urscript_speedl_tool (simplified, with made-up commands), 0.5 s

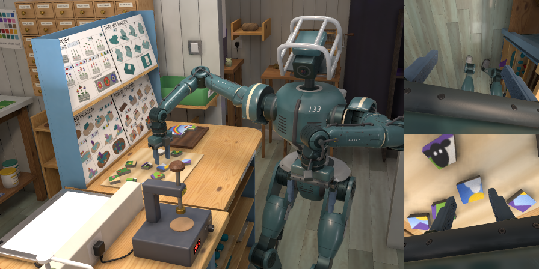R -222 825 1687, 0 100 1, 64 0 77, 56. L 280 676 1045, 0 100 0, -82 0 57, 110. Base. Camera 886, -2 39 92, 100 5 0

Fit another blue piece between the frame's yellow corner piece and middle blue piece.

right: speedl(in_tool([-0.002, -0.001, 0.002, 0.01, -0.01, -0.02]), a=5)
right: rq_move(124)
left: speedl(in_tool([0.000, 0.000, 0.000, 0.00, 0.00, 0.00]), a=5)
left: rq_move(0)
set_base([0.000, 0.000, 0.000])
